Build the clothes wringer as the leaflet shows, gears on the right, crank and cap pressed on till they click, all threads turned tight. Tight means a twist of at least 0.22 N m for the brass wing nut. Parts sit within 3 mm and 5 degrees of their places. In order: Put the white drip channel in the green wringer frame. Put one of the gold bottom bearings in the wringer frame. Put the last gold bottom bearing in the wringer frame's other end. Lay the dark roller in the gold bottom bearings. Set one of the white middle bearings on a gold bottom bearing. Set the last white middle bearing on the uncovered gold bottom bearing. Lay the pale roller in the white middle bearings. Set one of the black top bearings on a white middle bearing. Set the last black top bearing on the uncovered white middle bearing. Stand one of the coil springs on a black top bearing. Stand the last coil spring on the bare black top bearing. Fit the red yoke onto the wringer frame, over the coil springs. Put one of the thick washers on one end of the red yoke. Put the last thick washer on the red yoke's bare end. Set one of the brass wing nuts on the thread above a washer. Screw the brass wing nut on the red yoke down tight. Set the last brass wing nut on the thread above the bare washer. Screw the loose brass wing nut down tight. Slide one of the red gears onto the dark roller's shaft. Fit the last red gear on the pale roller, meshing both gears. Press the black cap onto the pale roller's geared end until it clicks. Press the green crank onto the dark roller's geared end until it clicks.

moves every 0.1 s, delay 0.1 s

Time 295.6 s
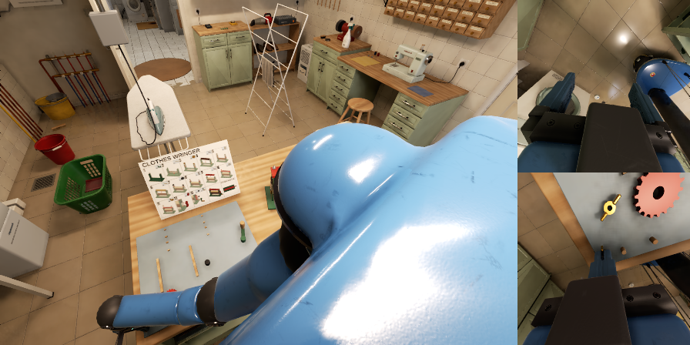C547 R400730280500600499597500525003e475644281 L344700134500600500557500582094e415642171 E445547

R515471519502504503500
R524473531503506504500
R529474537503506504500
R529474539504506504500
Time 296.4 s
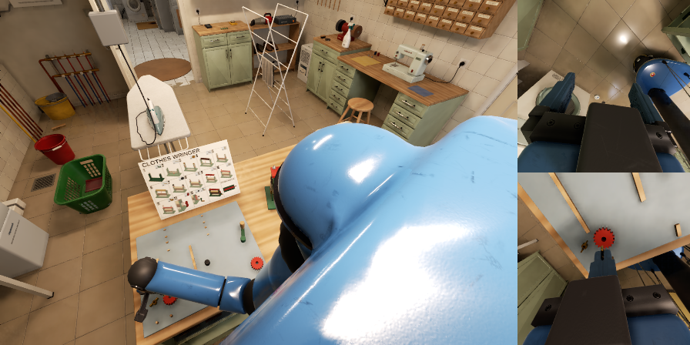C547 R418707304489599508599510511003e503654285 L344700134500600500557500582094e415642171 E445547

R529474539505506505500
R529474539505506505500
R530474539504507504500
R529473539504507504500
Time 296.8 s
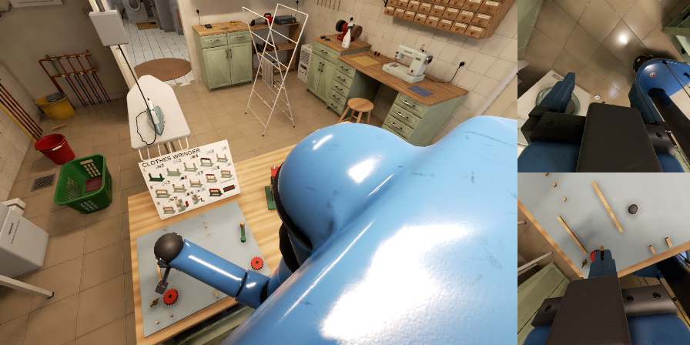C547 R430695322482597515598518502003e513655284 L344700134500600500557500582094e415642171 E445547

R528474539504507504500
R529475539504507504500
R530477539503507503500
R531478540502507503500
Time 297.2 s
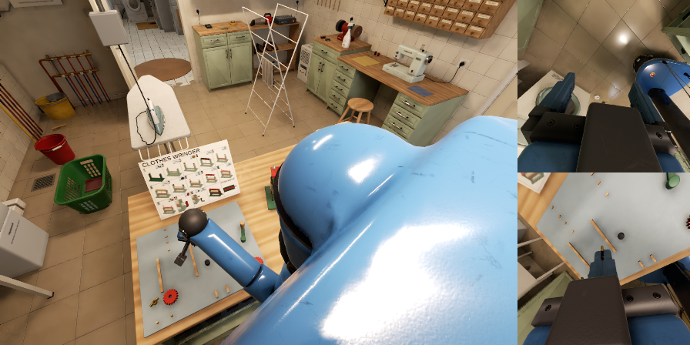C547 R443683339478595522597524493003e518656283 L344700134500600500557500582094e415642171 E445547

R532481541501508502500
R533484542500508501500
R533487542499507500500
R534490542498507499500
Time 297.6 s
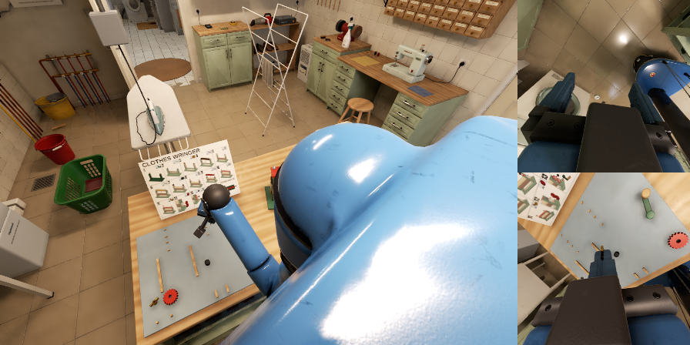C547 R457675357477594525594528482003e516656287 L344700134500600500557500582094e415642171 E445547

R534493542497508498500
R534495542496508497500
R535498542496508497500
R536500542495508497500
